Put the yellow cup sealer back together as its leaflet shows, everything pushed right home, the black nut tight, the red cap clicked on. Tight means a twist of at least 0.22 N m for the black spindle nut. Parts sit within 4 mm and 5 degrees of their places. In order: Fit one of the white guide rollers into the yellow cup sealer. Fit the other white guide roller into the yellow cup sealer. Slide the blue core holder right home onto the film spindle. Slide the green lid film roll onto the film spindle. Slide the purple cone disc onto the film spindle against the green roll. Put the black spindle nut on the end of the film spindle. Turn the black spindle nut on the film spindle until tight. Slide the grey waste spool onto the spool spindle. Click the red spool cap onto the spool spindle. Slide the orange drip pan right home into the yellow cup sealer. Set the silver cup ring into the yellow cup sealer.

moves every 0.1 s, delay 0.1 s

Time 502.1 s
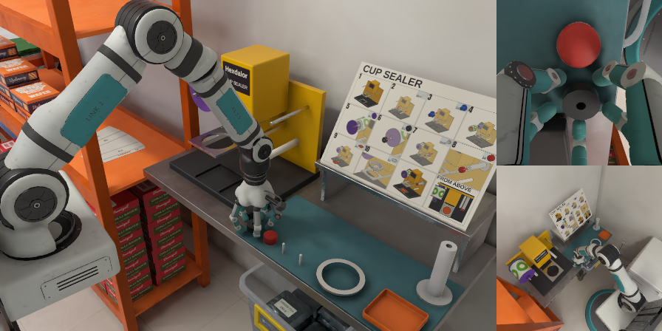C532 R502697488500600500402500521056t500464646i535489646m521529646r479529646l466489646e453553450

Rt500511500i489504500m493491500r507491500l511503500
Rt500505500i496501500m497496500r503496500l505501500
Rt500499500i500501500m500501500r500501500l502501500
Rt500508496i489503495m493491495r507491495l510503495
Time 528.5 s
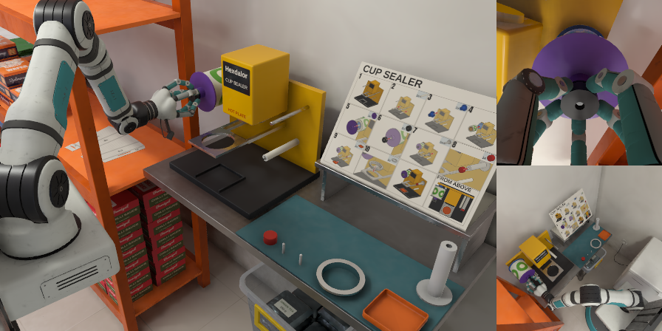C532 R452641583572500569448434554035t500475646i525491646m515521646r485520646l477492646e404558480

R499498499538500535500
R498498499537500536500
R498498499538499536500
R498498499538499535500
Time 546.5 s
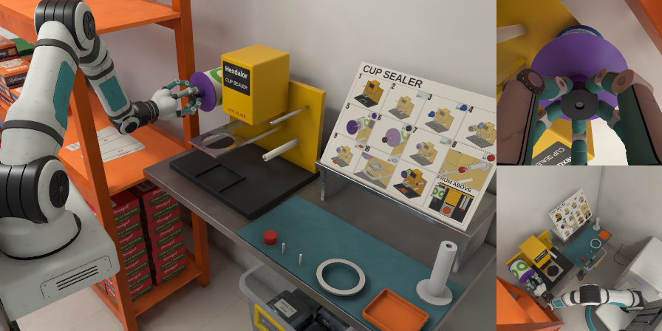C532 R452641583572500569517403482035t500475646i525491646m515521646r485520646l476493646e404558480

R498497499537500535500
R498497499538500535500
R499497499538500535500l526505484
R499497499538499535500
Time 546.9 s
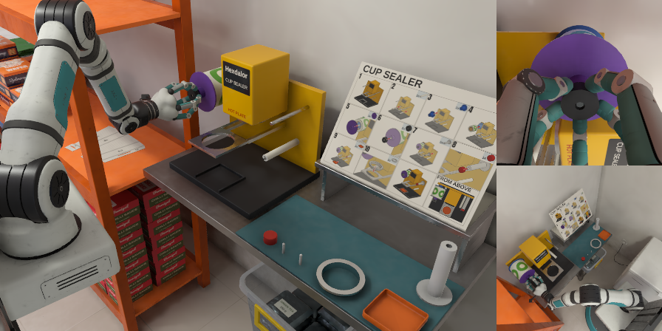C532 R452642583572500569559449438035t500475646i524490646m516521646r487521646l476494646e404558480

R499497499538499535500i475513484r513476484l527502485
R499496499538500536500
R499496498538500536500i477518484m479482485r509473484l528497485
R499497498535500533500i478521484m477484485r506471484
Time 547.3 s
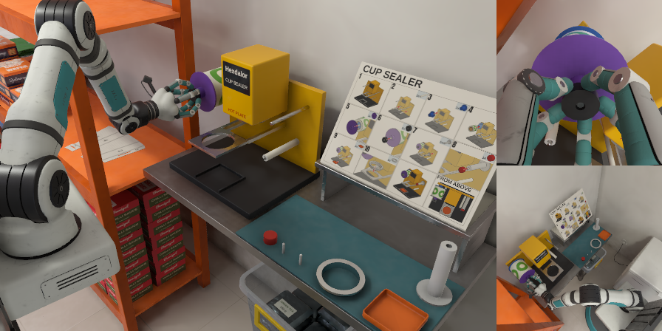C532 R452642584572500570568523430036t500475646i522486645m521517645r492524646l476497645e404558480

R499497497522500520500i480523485m475485485r503468484l527495486
R499498497t500518490i483527486m473488486r500466484l529492485
Ri484528486m472489486r498464484l530489485
R499499498m472491487r498464483l532489484
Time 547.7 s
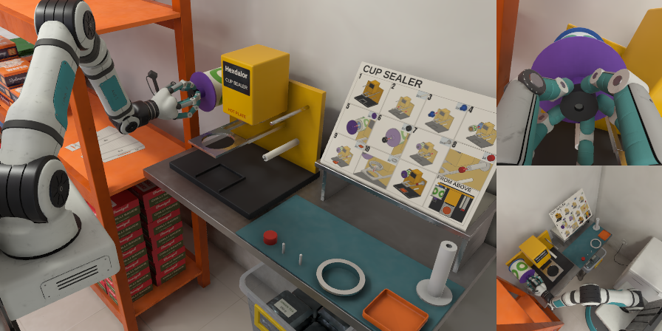C532 R452641584572500570559554440034t500476646i521489645m520514645r494526645l474498645e404558480

Rt500513493i484511490m482490490r502473488l525496488
Rt500504498i495502498m495497498r501493497l508500497
Rt500501500i499497500m501500500r502501500l500503500
Rt500500499i499498500m501501500r501501500
Rt500500499i500498499r500500499l500501499
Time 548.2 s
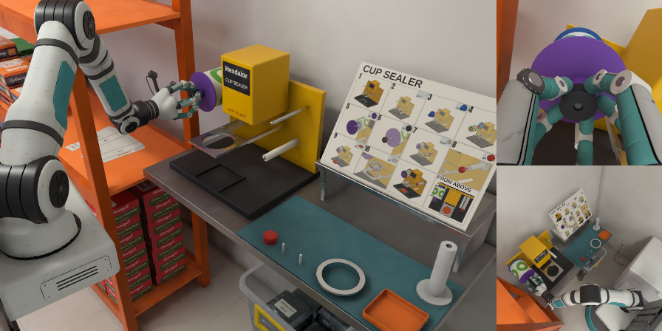C532 R452641583572500570559554440037t500474646i523491646m521515645r493527646l472497646e404558480

Rt500499499m500500499r499500499l500500499
Rt500497500i502498499m501502499r497501499l498499499
Rt500492501i508498500m502509500r492504500l494495500
Rt500491501i511498501m504512501r490506501l493493501
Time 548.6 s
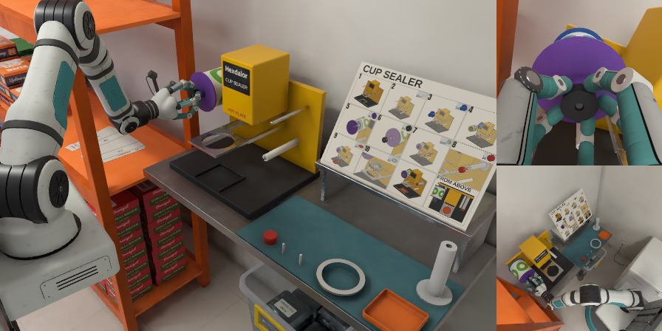C532 R452641583572499570558555440041t500473645i524489645m523516645r492529645l471498646e404558480

Ri509500501m500511501r489502501l495493501
Rm498506501r493499501
Rr496497500l499497500
Rr498498500
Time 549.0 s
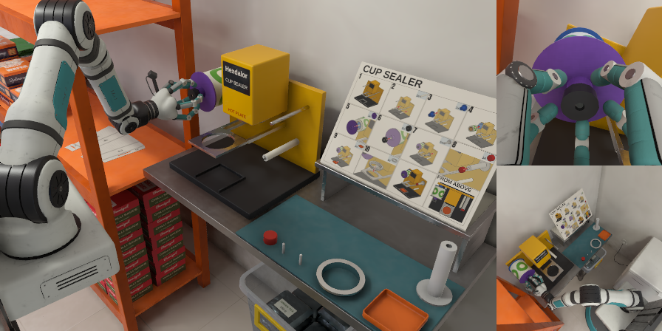C532 R452641583572499570558555441057t500464646i534488646m523528646r481531646l465490646e404558480

Rm499501500l500499500
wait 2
R492499491
R485499482500500501500t500501500i500501500m499499500r501499500l501500500
R488497470496499503500
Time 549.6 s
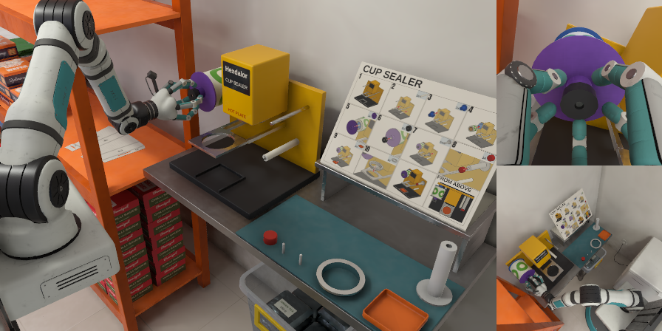C532 R451641582572500570558555440057t500464646i535488646m521530646r479530646l465489646e403558480

R497497462491497505500t500506498i493503498m495493498r505493498l508503498
R512497458489498506500t500501500i500500501m500499500r500499500l501500500
R524498457489499507500i499500500m500499500r500499500l501500500
R531499458490501508500i501500501m501502501r499502501
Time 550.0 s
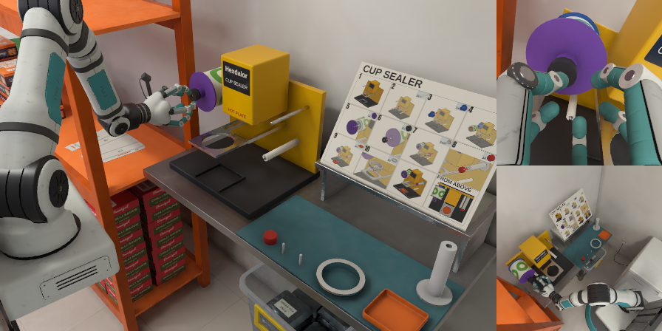C532 R450641567569512571557552436048t500468645i531490645m519526645r481526646l469490646e403546470

R533499460491502508500l499500501
R533500461492503508500
R534500461492503508500
R534499462493504509500
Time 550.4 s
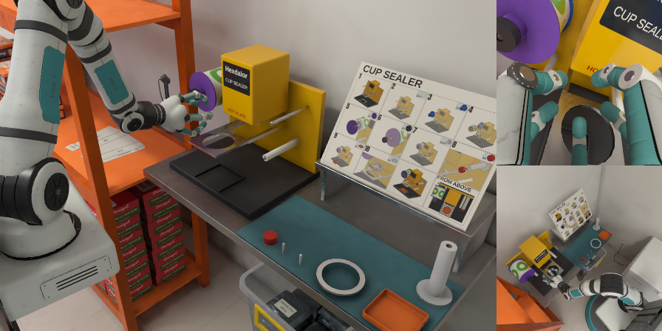C532 R464642550568530567549549428052t500466646i533490646m520527646r480528646l467489647e410536456

R534499462494504509500
R534500462494504508500
R535501462494505508500
R535501463494505509500
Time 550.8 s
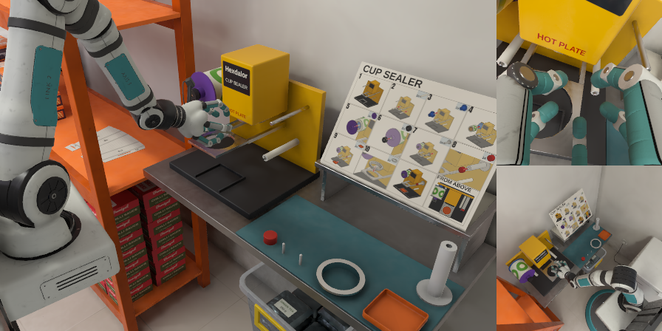C532 R479643533567545560539547421052t500466646i532490646m520527646r480528646l467490647e415530443

R534501463495505509500
R534500462495505509500
R535501462495505509500
R535501463495505508500
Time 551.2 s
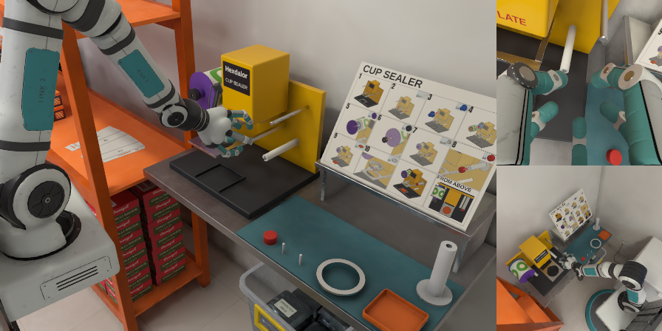C532 R494644517563559551527545415052t500466646i532490646m520527646r480528646l467490647e418527433

R534502463495505508500
R534501463496505509500
R534502462496505509500
R533502464496504509500
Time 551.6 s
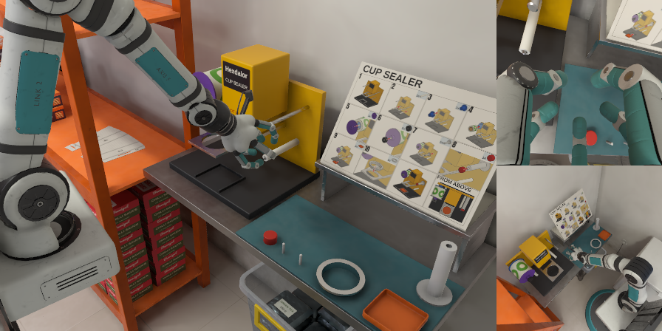C532 R510645501558570542515541410052t500466646i532490646m520527646r480528646l467490647e421527428

R532503465496504508500
R533504463496504508500
R533504461496504509500
R533503460496503509500
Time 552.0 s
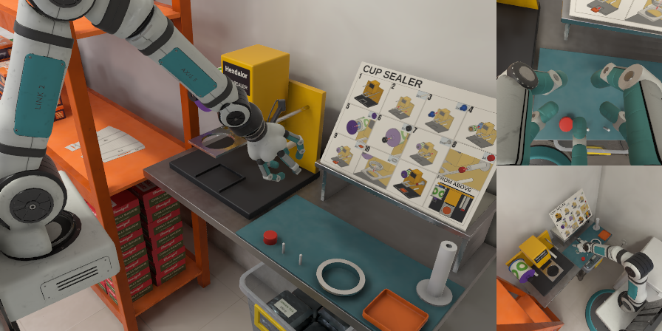C532 R524647486550580534504537407052t500466646i532490646m520527646r480528646l467490647e428528426

R533503461496503509500
R533503462496502509500
R533503463496502509500
R532503463496502509500
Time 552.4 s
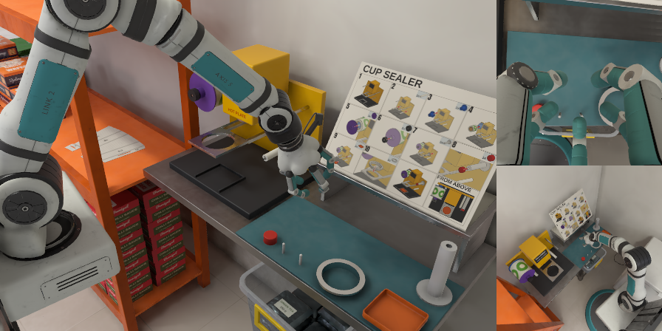C532 R539649469539588528496532405052t500466646i532490646m520527646r480528646l467490647e438532423

R532503463496501508500
R532503463497501508500
R532503463497501508500
R531504463496501507500
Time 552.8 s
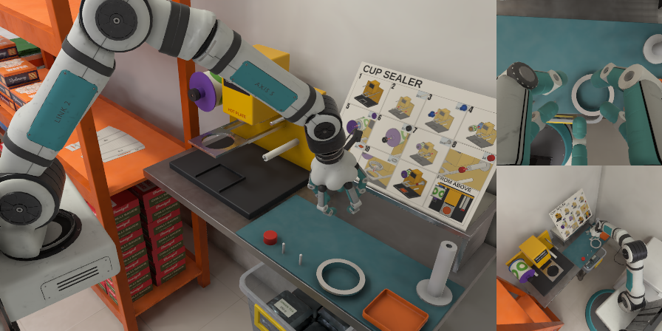C532 R553651453527594522490525404052t500466646i532490646m520527646r480528646l467490647e451539420

R531504463496501507500
R531503463496501507500
R530503462496500506500
R530504462497500505500
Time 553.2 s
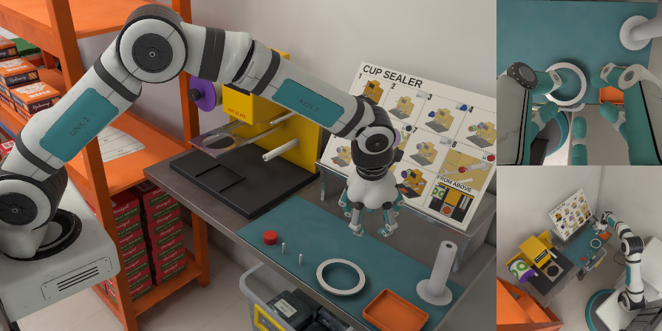C532 R567653436516597516486519403052t500466646i532490646m520527646r480528646l467490647e464550416

R530504463497501504500
R528504465496501503500
R526503468496501502500
R521501474497501501500
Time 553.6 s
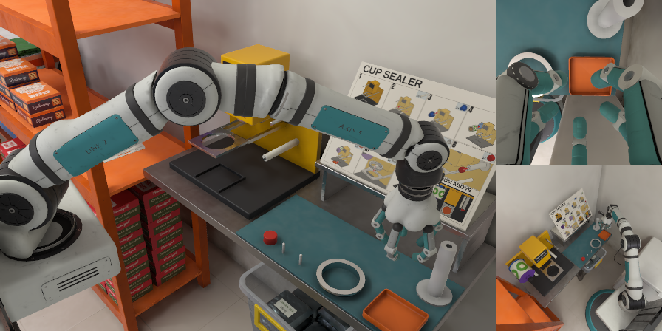C532 R581655420509599511484512402052t500466646i532490646m520527646r480528646l467490647e476566411

R515501480497500501500
R508500489498500500500
R502499496
hold
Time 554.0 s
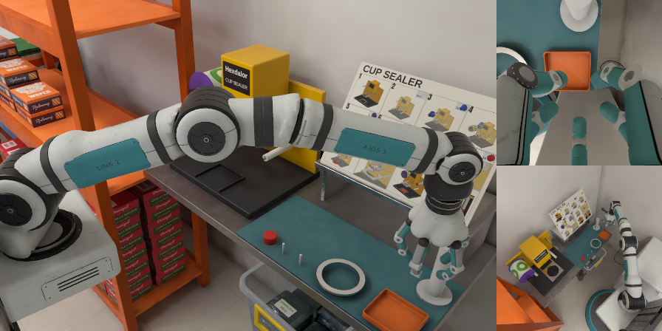C532 R588656411507599507483508402052t500466646i532490646m520527646r480528646l467490647e483578408

hold
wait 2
R498499501
R498499502
hold
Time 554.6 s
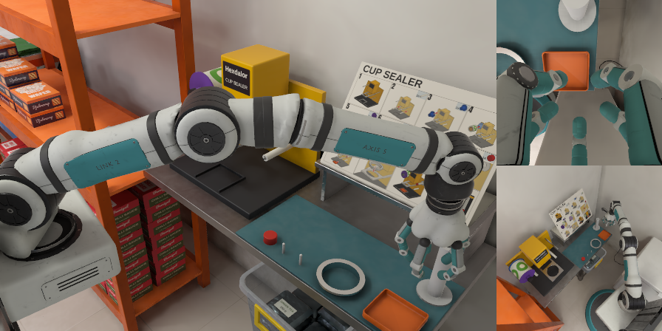C532 R588656410507599507483508402052t500466646i532490646m520527646r480528646l467490647e482578408

hold
R498499500
hold
B502500500
B509502500
B520504500
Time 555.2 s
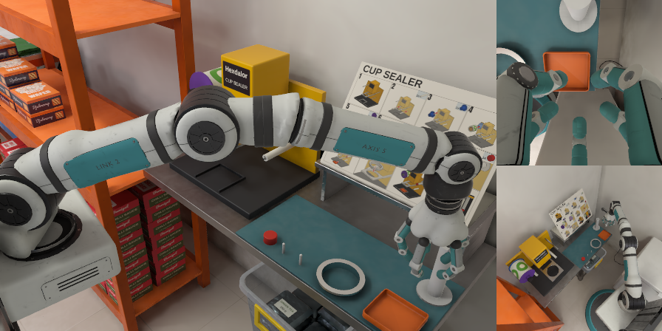C532 R588656411507599507483508402052t500466646i532490646m520527646r480528646l467490647e483578408

B530506500
B537507501
B540508501
B538508501
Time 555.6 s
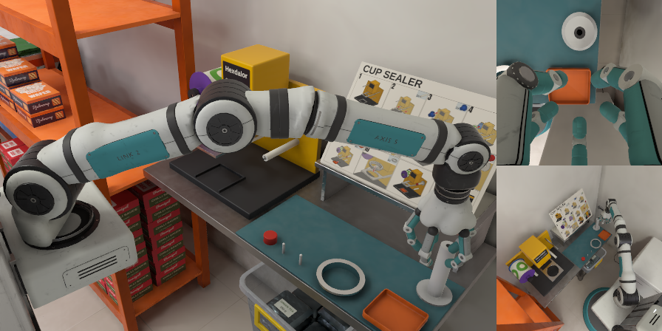C532 R596656420507599507484508402052t500466646i532490646m520527646r480528646l467490647e491578417

B533507500
B525505500
B515503500
hold
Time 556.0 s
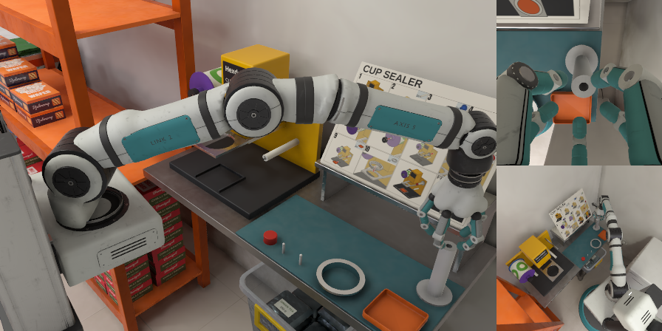C532 R607656432507600507484508402052t500466646i532490646m520527646r480528646l467490647e501578428

hold
hold
hold
hold
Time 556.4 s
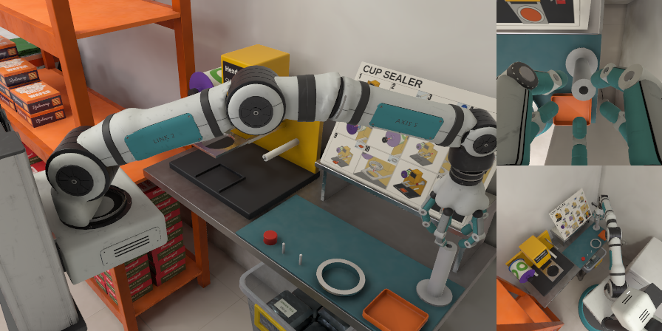C532 R607656432507599507484508402052t500466646i532490646m520527646r480528646l467490647e501577429

hold
hold
hold
R500509497
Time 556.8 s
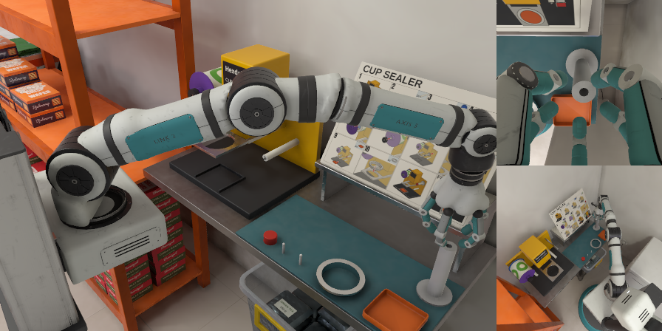C532 R607656433507599507484508402052t500466646i532490646m520527646r480528646l467490647e502578429

R501519495
R500520496
R499515499
R498513500
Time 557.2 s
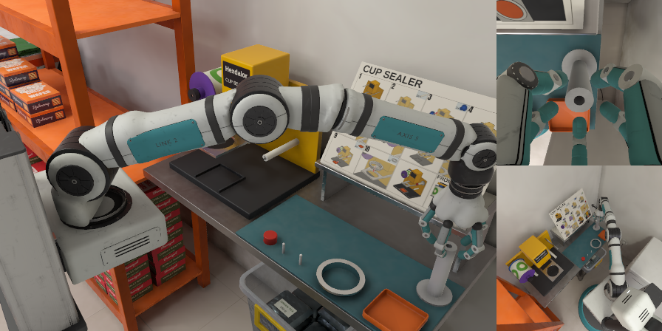C532 R608663431507599507484508402052t500466646i532490646m520527646r480528646l467490647e503581429

R498512501
R499507500
hold
hold
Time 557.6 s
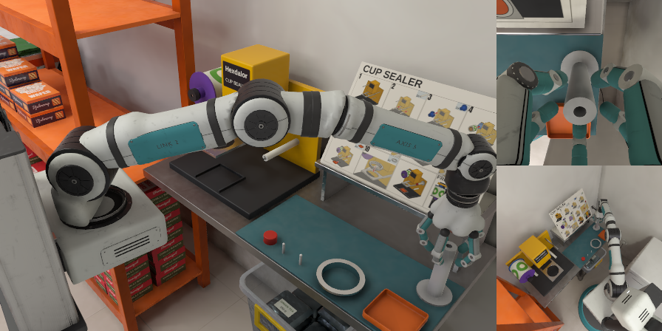C532 R608668431507599507484508402052t500466646i532490646m520527646r480528646l467490647e504583429

Rt500501500i499500500m500499500r501499500l502501500
Rt500505500i495501500m497496500r503496500l506502500
Rt500508500i492502500m495493500r505493500l509503500
Rt500510500i490503500m494491500r506491500l511503500
Rt500511500i489504500m493491500r506490500l511503499
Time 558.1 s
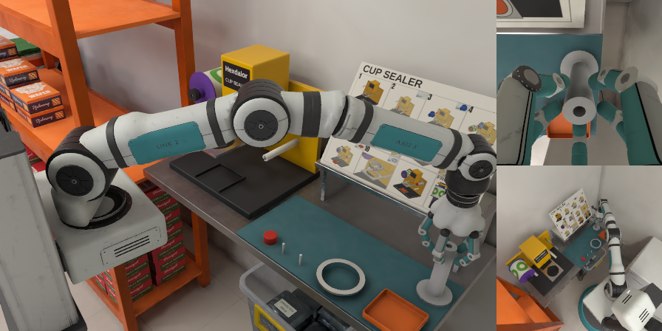C532 R608668431507599507484508402041t500472646i527491647m517523647r484523647l474492647e504583428

Ri490503500m496494500r503495500l506502499
Rt500501500i499500500m499499500r501499499l502501499
Rt500506496i491503494m494491494r507491494l511504494
Rt500513492i482506488m488484488r512483488l520506488
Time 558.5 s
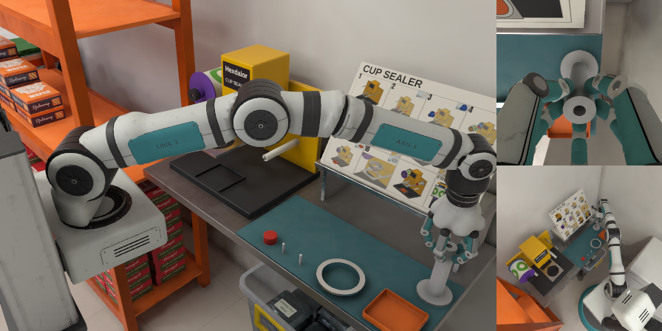C532 R608668431507599507484508402031t500477647i522493648m514519648r486520647l478493647e504583429

Rm489485489l519506489
Ri483505491m489486491r511485491
Rm490486491r511485491l518507490
R498497501
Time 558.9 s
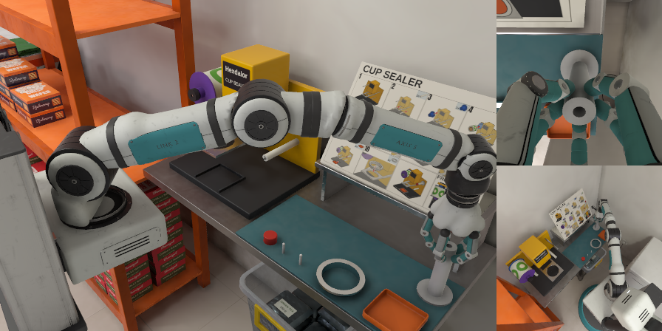C532 R608668431507599507484508402028t500478646i521493646m513518646r487518646l480493646e504583429

R498491501
R499484500
R499480500
R499481500i482505490m489485490r512484490l519507490
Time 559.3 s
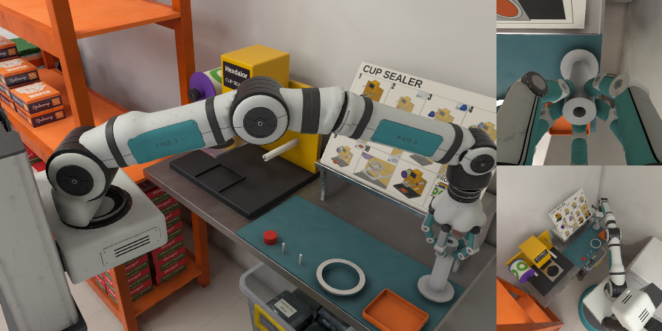C532 R608664431507599507484508402028t500478646i521493646m513518646r487518646l480493646e503582429

R498488500t500514493i480505489m487483489r513482488l521508488
Rt500516492i478506487m486481487r514480486l523508486
Rt500517491i476507486m485480486r515479485l524509485
Rm485480485
R499497500
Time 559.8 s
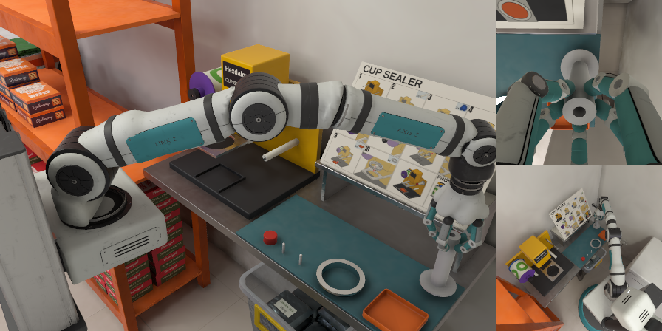C532 R608660431507599507484508402028t500479646i521493646m513517646r487518646l480493646e503580429

R498489500
R498481500
R498485500
R498494501
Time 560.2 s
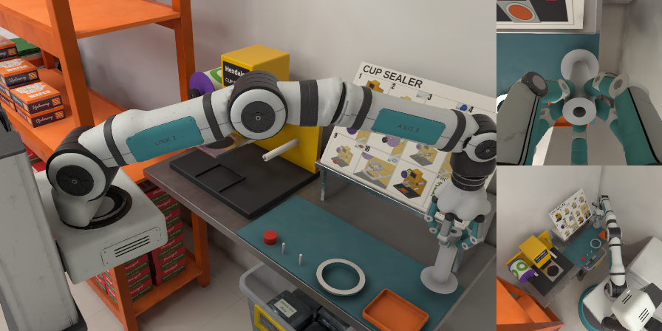C532 R608657431507599507484508402028t500479646i521493646m513517646r487518646l480493646e502579429

R499498501
hold
B499500500
B492500500
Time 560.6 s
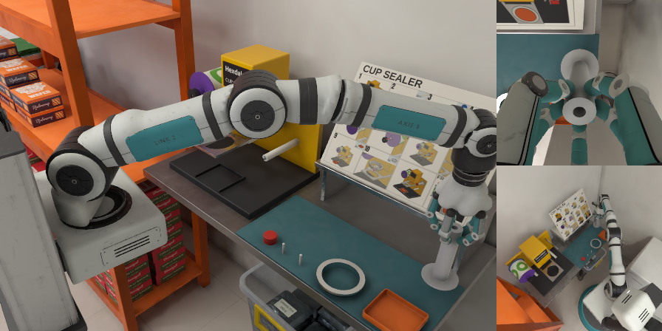C532 R608655431507599507484508402028t500479646i521493646m513517646r487518646l480493646e502579429

B478500500
B463501500
B452501500
Ri476506486m485481485 B445501500
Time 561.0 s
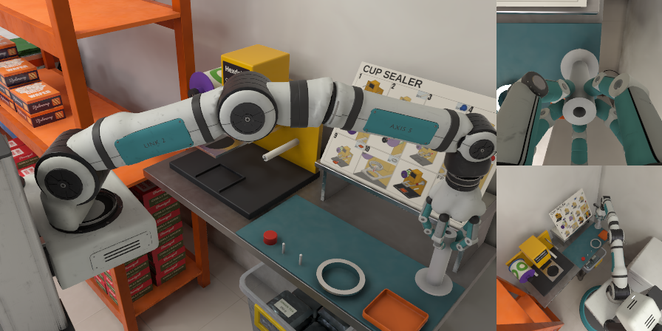C532 R601656426507600507484508402028t500479646i521493646m513517646r487518646l480493646e494578423

B444501500
B449501499
B458500499
B470500500
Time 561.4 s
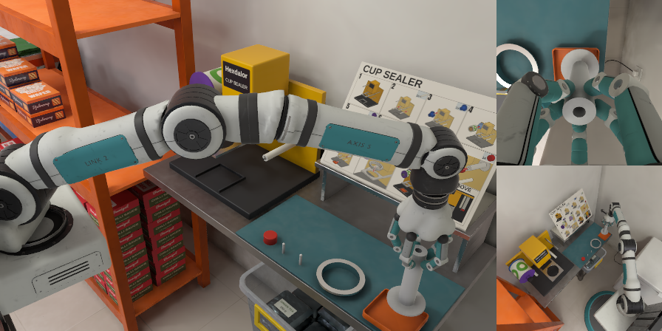C532 R581655412507599507483508402028t500478646i521493646m513517646r487518646l480493646e475579409

B485500500
hold
hold
hold
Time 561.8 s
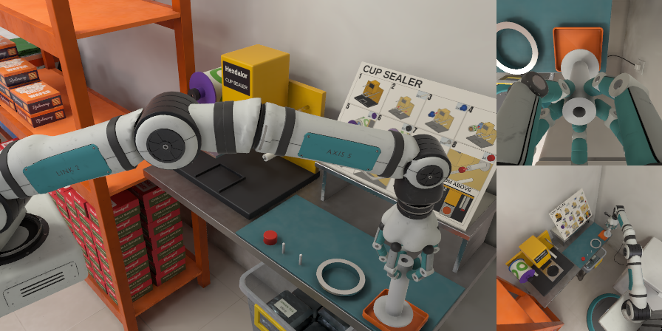C532 R574655407507599507483508402028t500478646i521493646m513517646r487518646l480493646e469579405

hold
hold
hold
hold
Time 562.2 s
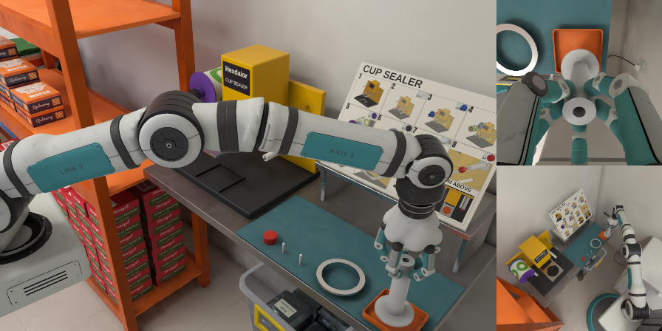C532 R575655407507599507483508402028t500478646i521493646m513517646r487518646l480493646e469579405

R492497509499494499500
R483496519498488498500
R475494528497483497500
R471495534496479495500
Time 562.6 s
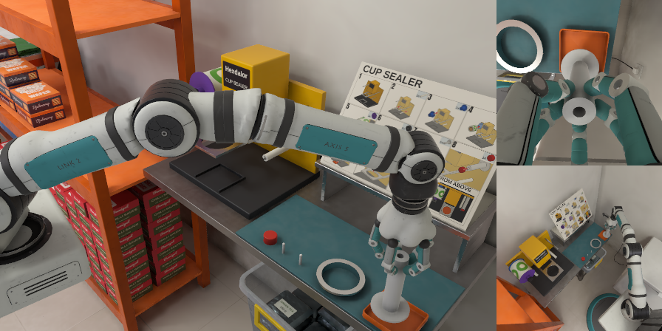C532 R572655411508599506492507401028t500478646i521493646m513517646r487518646l480493646e466572407

R470495537495476493500
R469495537495475492500
R469495535496475491500
R470495534496476490500
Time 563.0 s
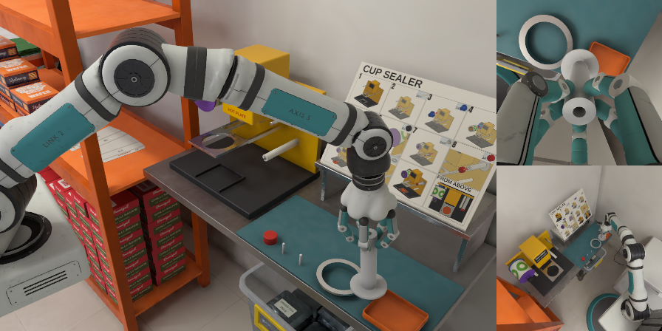C532 R559654426516599504528499404028t500478646i521493646m513517646r487518646l480493646e454554414

R470495533496477489500t500517490i476505486m485481486r514479485
R470496532496477489500
R470496531497477488500
R470495530497477487500
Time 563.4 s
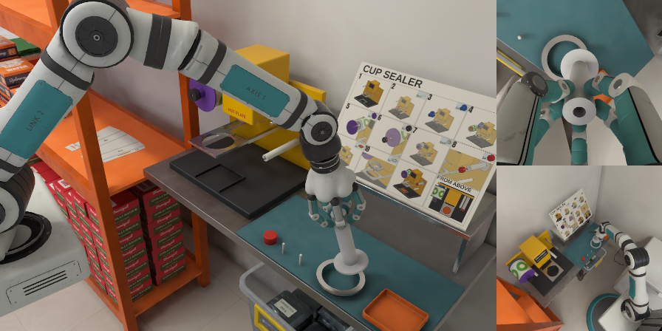C532 R547652441531595506559486421028t500479646i521493646m513517646r487518646l480493646e441542418

R470495529496478486500
R470495529496479485500
R470496529497479485500
R470496528497479484500
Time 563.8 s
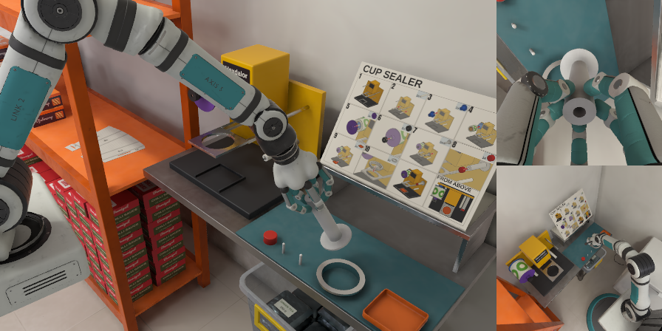C532 R534650455547587514577467446028t500479646i521493646m513517646r487518646l480493646e427534420

R470495528498480483500
R469495528498480483500
R469496528498481482500
R468496528498482481500
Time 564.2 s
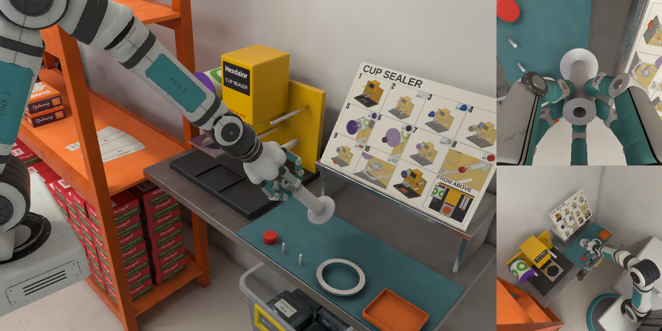C532 R521648468561574528579445473028t500479646i521493646m513517646r487518646l480493646e418529421

R468495528499482480500
R468495528500482480500
R468494528500483479500
R468494528501484478500
